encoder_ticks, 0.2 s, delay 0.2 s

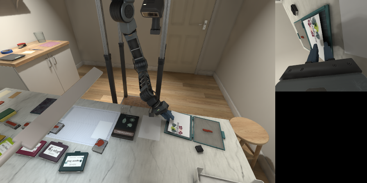R joints 31 -24 -48 106 -152 72 16, 571 364 32, 12 74 -66, -10 -66 -75, 22. Torso joints 471. Camera 1143 280 659, -78 -18 -60, -22 98 -1
2401,1778,1499,3253,324,2867,2225,22,471

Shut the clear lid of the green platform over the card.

2392,1768,1511,3317,311,2922,2230,38,470
